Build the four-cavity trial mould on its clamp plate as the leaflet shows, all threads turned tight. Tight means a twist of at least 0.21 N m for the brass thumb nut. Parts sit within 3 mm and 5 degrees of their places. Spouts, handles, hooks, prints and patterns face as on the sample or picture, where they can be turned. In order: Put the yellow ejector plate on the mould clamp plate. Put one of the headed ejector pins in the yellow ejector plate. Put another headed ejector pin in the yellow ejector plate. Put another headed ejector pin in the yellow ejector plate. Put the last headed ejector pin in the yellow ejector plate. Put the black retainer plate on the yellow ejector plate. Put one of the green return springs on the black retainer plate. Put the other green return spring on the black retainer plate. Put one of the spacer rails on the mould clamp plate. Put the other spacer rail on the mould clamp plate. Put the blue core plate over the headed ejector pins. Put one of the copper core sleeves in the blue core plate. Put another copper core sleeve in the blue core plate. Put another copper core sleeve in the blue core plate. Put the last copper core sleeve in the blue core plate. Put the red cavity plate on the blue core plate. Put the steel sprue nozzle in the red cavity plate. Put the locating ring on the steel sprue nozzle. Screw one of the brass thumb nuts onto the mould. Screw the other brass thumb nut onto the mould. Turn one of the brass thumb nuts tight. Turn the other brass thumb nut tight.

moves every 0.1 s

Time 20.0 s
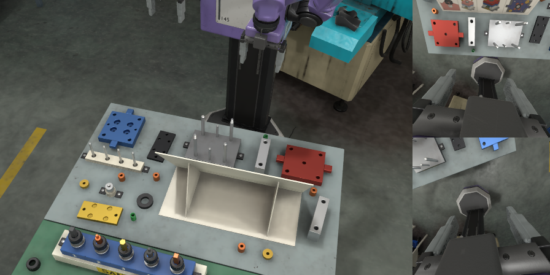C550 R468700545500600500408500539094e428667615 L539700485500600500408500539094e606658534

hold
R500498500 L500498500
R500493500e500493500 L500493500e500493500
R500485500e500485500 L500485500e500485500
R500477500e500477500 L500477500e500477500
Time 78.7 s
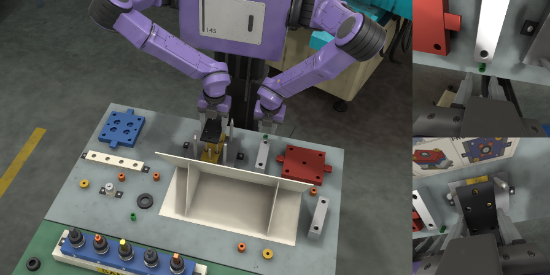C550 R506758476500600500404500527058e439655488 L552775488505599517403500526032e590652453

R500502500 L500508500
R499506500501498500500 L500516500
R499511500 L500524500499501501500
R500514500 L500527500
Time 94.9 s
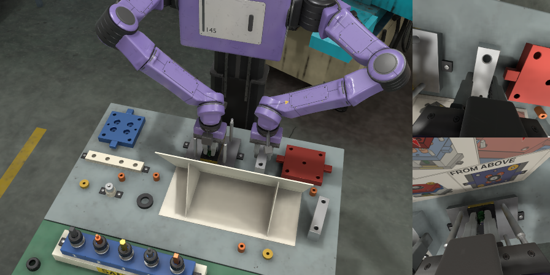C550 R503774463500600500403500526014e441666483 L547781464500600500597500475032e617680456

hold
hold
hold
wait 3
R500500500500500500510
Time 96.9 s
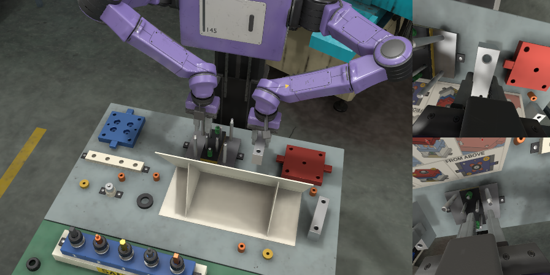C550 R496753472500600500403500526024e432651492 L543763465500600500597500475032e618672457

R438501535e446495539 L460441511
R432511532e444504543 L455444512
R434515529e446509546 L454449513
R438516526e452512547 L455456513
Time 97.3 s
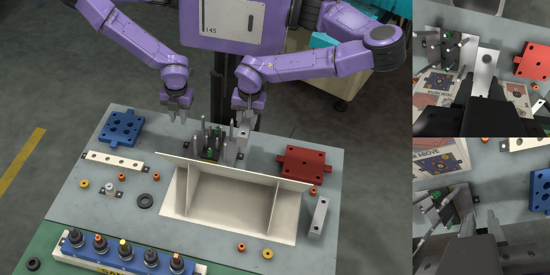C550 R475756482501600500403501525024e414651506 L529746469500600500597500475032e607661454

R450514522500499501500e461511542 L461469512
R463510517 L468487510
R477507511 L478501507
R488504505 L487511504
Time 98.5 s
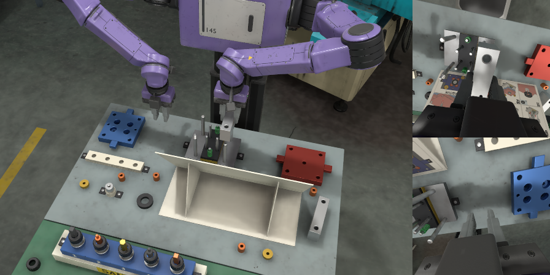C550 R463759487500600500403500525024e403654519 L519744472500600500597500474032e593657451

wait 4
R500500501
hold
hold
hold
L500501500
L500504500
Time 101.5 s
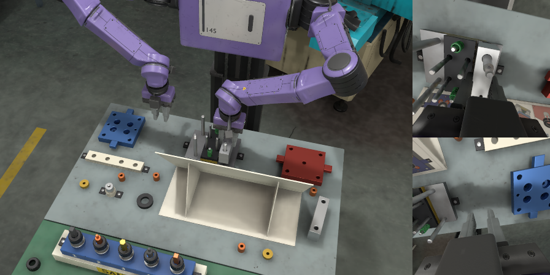C550 R463759487500600500403500525024e403654519 L518774472500600500597500474032e586676447

L500509500
hold
hold
hold
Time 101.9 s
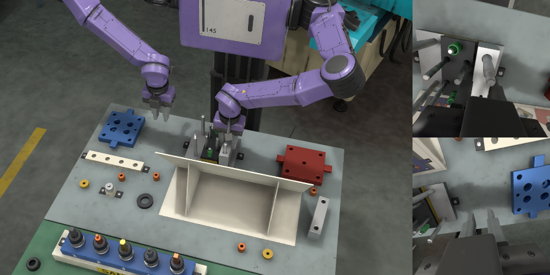C550 R463759488500600500403500525024e403654519 L518776472500600500597500474032e585677447

hold
L500502501500500500510
L500502501500499500508
hold
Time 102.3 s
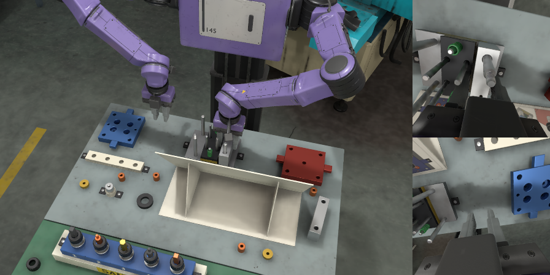C550 R463759488500600500403500525024e403654519 L518776472500600500597500474042e585677447

hold
L500497500
L500491500
L502482499e507490501
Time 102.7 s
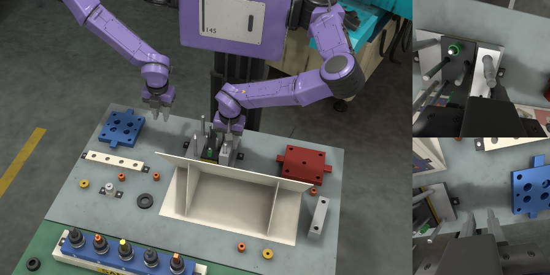C550 R463759488500600500403500525024e403654519 L518776472500600500597500475040e585677447

L504473498499501500500e511485502
L513467494498501501500
L526464488496502501500
L541467479494502502500
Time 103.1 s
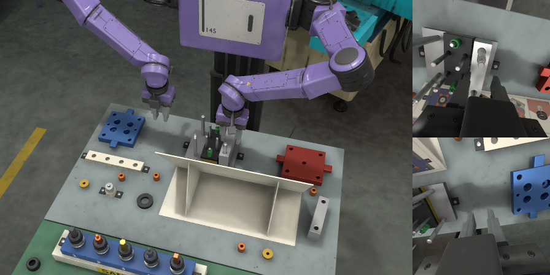C550 R463759488500600500403500525024e403654519 L521767471499600498596500474040e591671448

L553473470493502502500e570481522
L560480463492502502508e579491530
L563486458491502502500e583501539
L564490455491502502500e580508546
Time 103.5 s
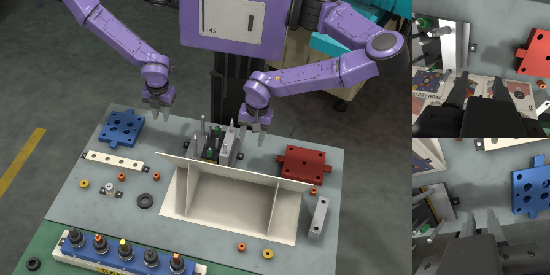C550 R463759488500600500403500525024e403654519 L538759460496599490596501471048e614666456

L563493454491503502500e576513554
L563495453491503502500e568519559
L563497452490503502500e559524562
L564499451490502502500
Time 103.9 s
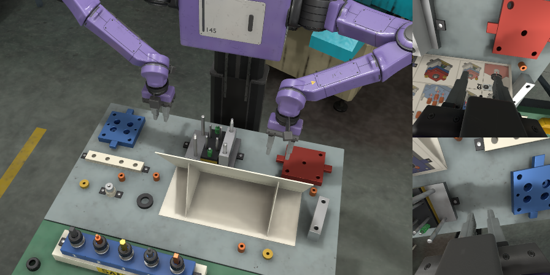C550 R463759488500600500403500525024e403654519 L555757447493598482595501469048e637671473

L563500450490502502500
L562502449490502502500
L559504447490503502500
L552508444489503503500
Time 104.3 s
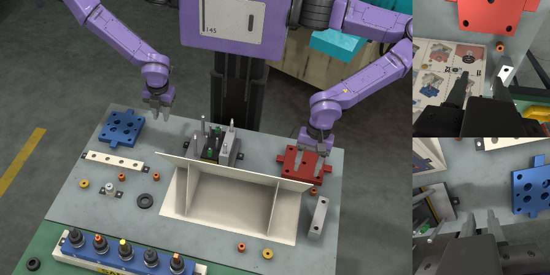C550 R463759488500600500403500525024e403654519 L576757429489595471594501466048e648679490

L541513441489503503500
L525521443489503503500
L507530449490503503500
L495532462491502503500
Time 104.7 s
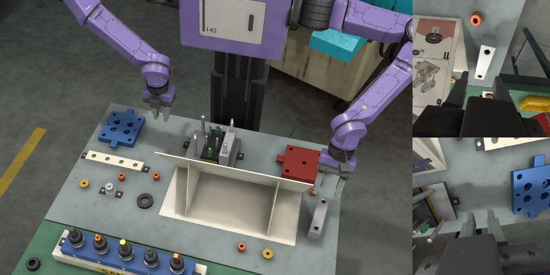C550 R463759488500600500403500525024e403654518 L586761413484591462593501463048e648679489

L491529477493502502500
L493521489
L496512497
L498505500499500501500
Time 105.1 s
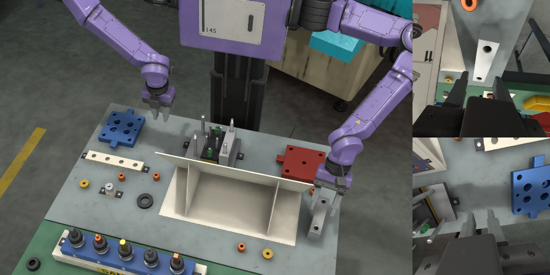C550 R463759487500600500403500525024e403654518 L584770405482588456592500461048e643677481

L499502500
hold
hold
L500505500
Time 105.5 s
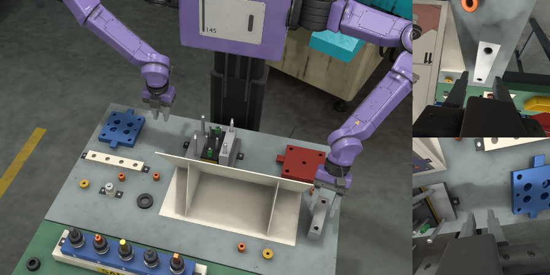C550 R463759487500600500403500525024e403654518 L584771405481588456592500461048e643677480

L500511500
L500520500
L499526500
L499525500
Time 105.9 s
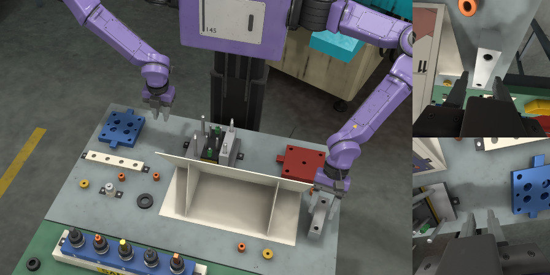C550 R463759488500600500403500525024e403654518 L584776405481588456592500461048e641677478

L500521500e494506490
L500512501e497505495
Le499503498
hold
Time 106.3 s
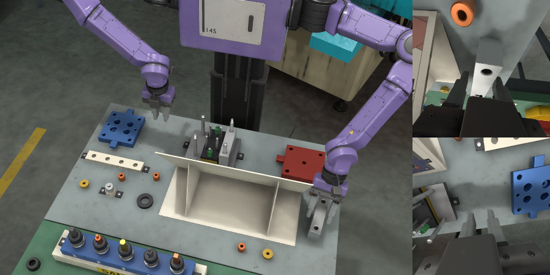C550 R463759487500600500403500525024e403654519 L584781405481588456592500461048e640679475

L500500500
hold
L500500500500500500460
L500500500500500500460
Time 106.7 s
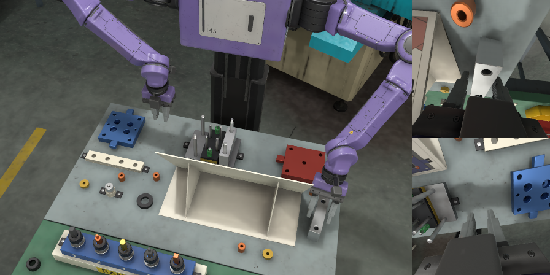C550 R463759487500600500403500525024e403654519 L584781405481588456592500461034e639679475

L500500500500500500466
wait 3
L500496499
L500490499
L501478496500499500500
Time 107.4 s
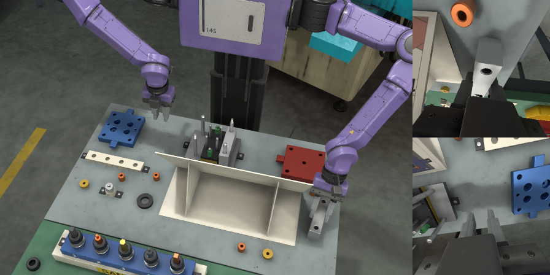C550 R463759488500600500403500525024e403654519 L584781405481588456592500461032e640679476

L501467490500498500500
L503466477499496500500
L504470462499495500500e491491488
L501481449499494500500e478491473
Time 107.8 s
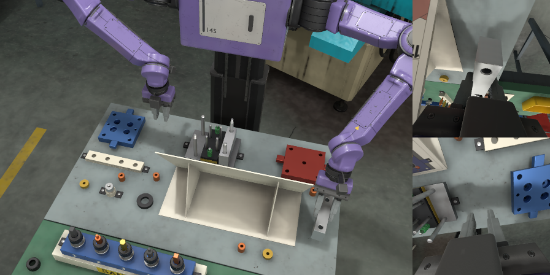C550 R463759488500600500403500525024e403654519 L585771400483588455593500464032e640676476

L496492445500493500500e469494464
L488503454500493500500e465497463
L482510467499494500500e467503467
L484514483499495500500e476506478
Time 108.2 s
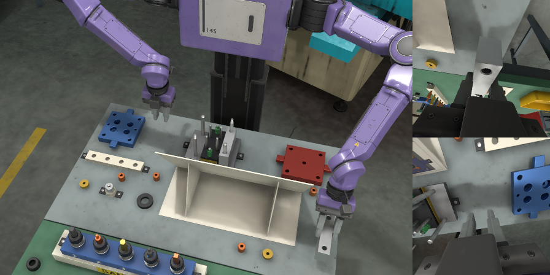C550 R463759487500600500403500525024e403654519 L582771384486588455596500471032e630674465

L489514493
L495510499
hold
hold
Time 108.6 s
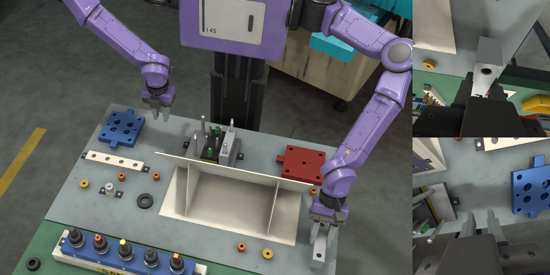C550 R463759487500600500403500525024e403654519 L579776382487588454596500474032e626676462

hold
hold
hold
hold
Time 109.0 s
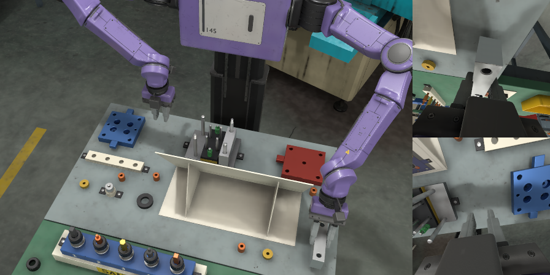C550 R463759487500600500403500525024e403654519 L579776382487588454596500474032e626676462

hold
L500497501
hold
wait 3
L500504501
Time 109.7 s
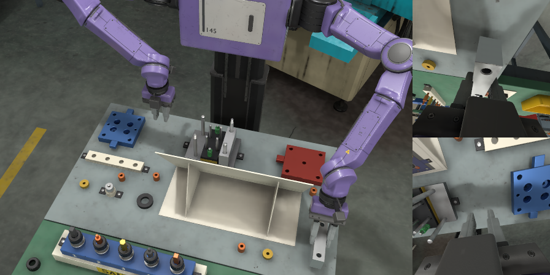C550 R463759487500600500403500525024e403654519 L579776382487588454596500474032e626676462

L500509501
L500514501
L499513501
L500509501
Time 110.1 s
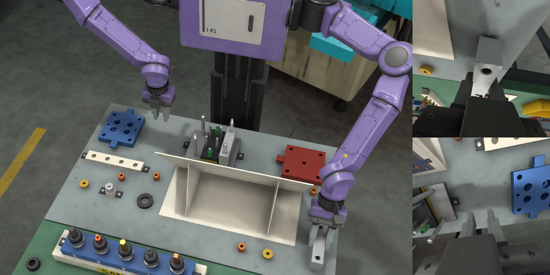C550 R463759487500600500403500525024e403654519 L579780382487588454596500474032e624678461

hold
hold
hold
L499500501500500500510
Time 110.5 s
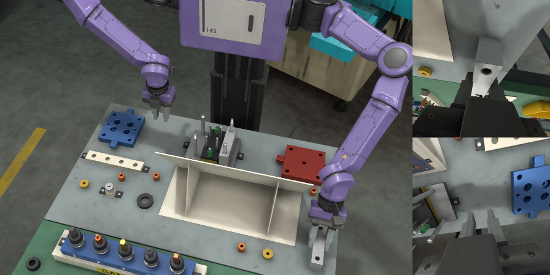C550 R463759487500600500403500525024e403654519 L579781382487588454596500474034e624678460

L499500500499500500508
L500500501
L500496500500500500500
L501490500
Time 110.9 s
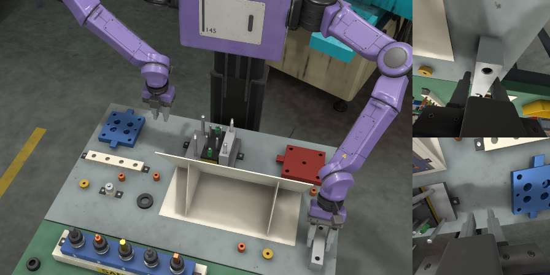C550 R463759488500600500403500525024e403654519 L579780383487587453596500474040e624678460

L501483500
L502477499501500500500
L508469494503500499500e509488507
L513465491506500498508
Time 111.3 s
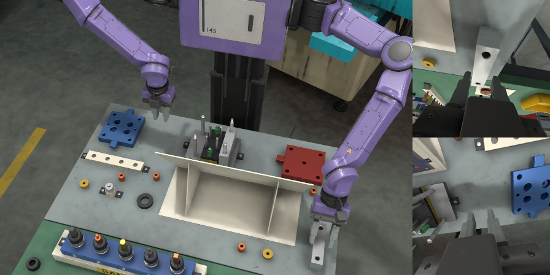C550 R463759488500600500403500525024e403654519 L580773382488588455596500474040e626675462

L513466491511500497500
L508471495515500496500
L500479500519500495500
L494485505521500495500
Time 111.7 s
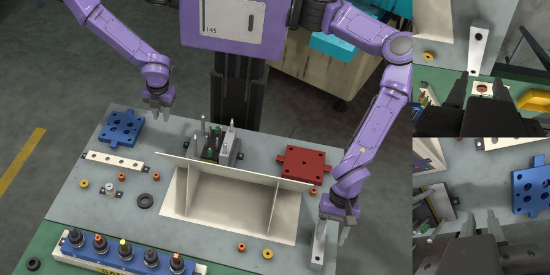C550 R463759488500600500403500525024e403654518 L583764380492595469597500474048e625672461

L490491508523500495500
L490498510523500495500
L491510509520500495500
L493521508517500496500
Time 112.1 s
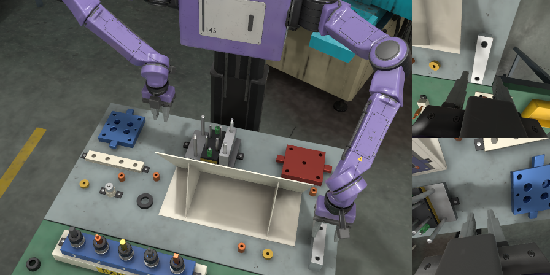C550 R463759488500600500403500525024e403654518 L580764383498600492597500474048e616671456

L496525505511500497500
L498522503507500498500
hold
L500506501
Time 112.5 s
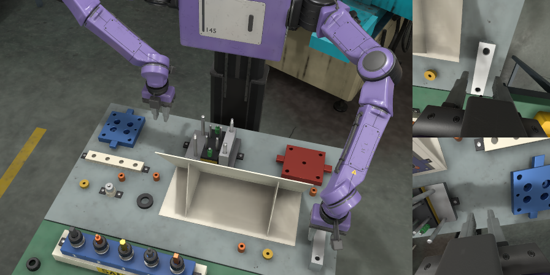C550 R463759487500600500403500525024e403654518 L580770384500600500597500474048e609676452

hold
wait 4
L500500499
hold
hold
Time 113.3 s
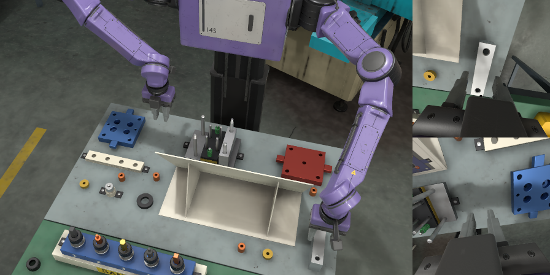C550 R463759488500600500403500525024e403654518 L580771384500600500597500474048e608677452

hold
L500505500
L501511500
L501520501
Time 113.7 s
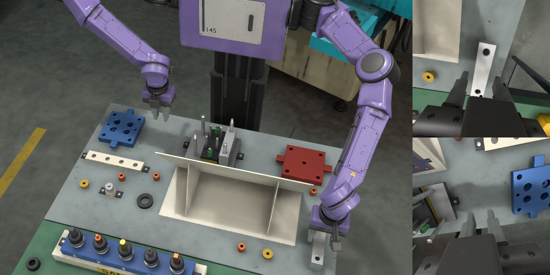C550 R463759488500600500403500525024e403654518 L580773383500600500597500474048e608677452

L501527501
L500526501
L500521500
L500512500
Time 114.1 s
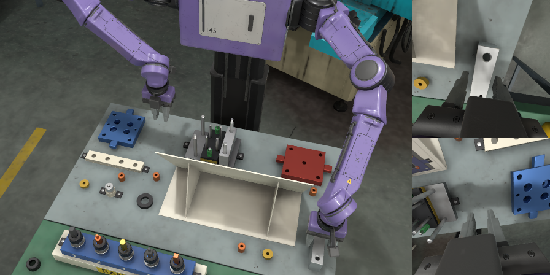C550 R463759487500600500403500525024e403654518 L580780384500600500597500474048e606682451

hold
hold
hold
L500500500500500500460
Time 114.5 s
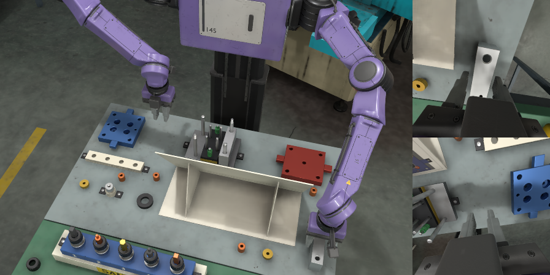C550 R463759488500600500403500525024e403654518 L580781384500600500597500474047e605683451

L500500500500500500460
L500500500500500500467
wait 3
L500494500
L501487501e508494503
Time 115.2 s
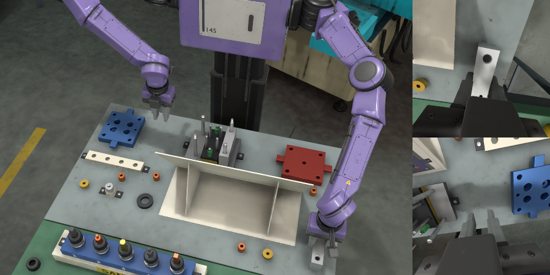C550 R463759487500600500403500525024e403654518 L580781384500600500597500474032e605683451

L504472505
L509458513
L516446526
L521443538
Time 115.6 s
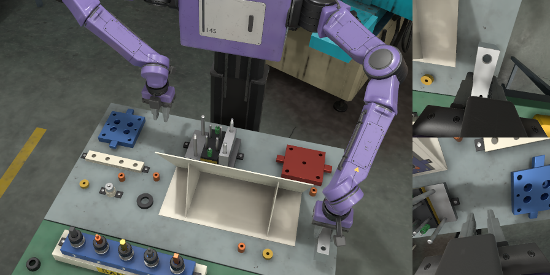C550 R463759487500600500403500525024e403654518 L583769388500600500597500474032e613675454

L521445549
R500499501 L517449557e558476548
L510453563
L501456566
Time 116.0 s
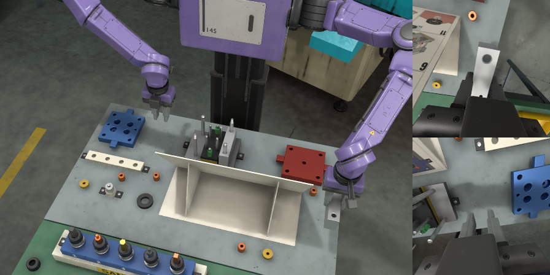C550 R463759487500600500403500525024e403654519 L589753405500600499597500474032e631666467

L490459567
L481463567
L470467565
L460471562
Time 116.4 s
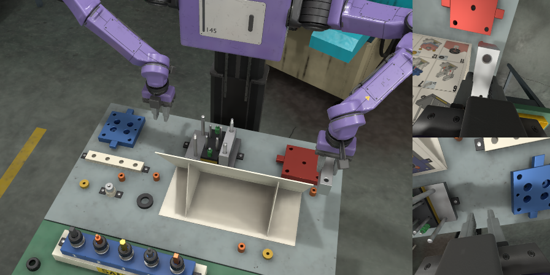C550 R463759487500600500403500525024e403654519 L585743423500600499597500474032e642667481

L451476558
L445481553e490483490
L439485549
L436488545
